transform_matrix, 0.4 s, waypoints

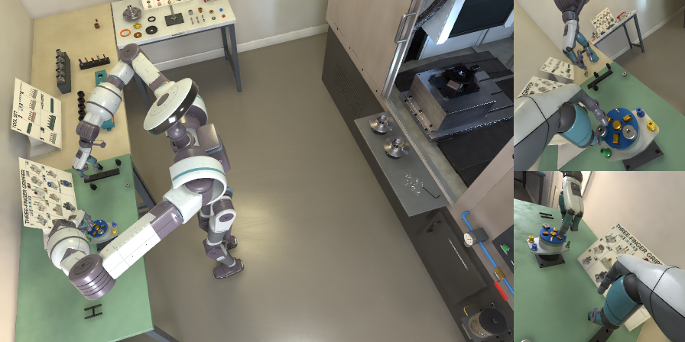R 542 -268 191, -1 0 -100, 83 56 -1, 19, tips 22 30 153, 22 86 155, 9 54 92. L 586 30 158, 2 0 -100, -1 100 0, 0, tips 7 -43 154, 37 -70 155, 9 -56 86. Base. Camera -76 993 1805, -11 -52 -84, -96 28 -5
right matrix: -0.558 0.830 -0.006 0.542 0.830 0.558 -0.003 -0.268 0.001 -0.006 -1.000 0.191; gripper: 0.019; thumb: 0.022 0.030 0.153; index: 0.022 0.086 0.155; middle: 0.009 0.054 0.092
left matrix: -1.000 -0.014 0.018 0.586 -0.014 1.000 0.004 0.030 -0.018 0.004 -1.000 0.158; gripper: 0.000; thumb: 0.007 -0.043 0.154; index: 0.037 -0.070 0.155; middle: 0.009 -0.056 0.086
base: 0.000 0.000 0.000

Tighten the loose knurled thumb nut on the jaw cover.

right matrix: -0.558 0.830 -0.006 0.543 0.830 0.558 -0.003 -0.268 0.001 -0.007 -1.000 0.191; index: 0.022 0.085 0.155; middle: 0.009 0.054 0.093
left matrix: -1.000 -0.014 0.018 0.587 -0.014 1.000 0.003 0.029 -0.018 0.003 -1.000 0.157; gripper: 0.010; thumb: 0.011 -0.035 0.153; index: 0.034 -0.079 0.155; middle: 0.009 -0.056 0.087
